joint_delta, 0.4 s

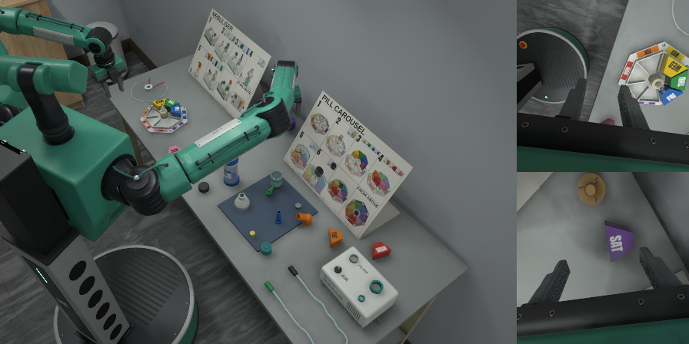R joints 103 30 -124 60 -67 72 166, 764 -319 77, 2 -1 -100, 60 -80 2, 92. L joints 129 51 -118 127 111 -78 139, 443 218 200, 0 -1 -100, 95 -32 0, 42. Torso joints 556. Base. Camera -412 -860 1239, 57 32 -76, 49 -87 1

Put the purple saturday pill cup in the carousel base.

R485496502482499490489500 B500500500
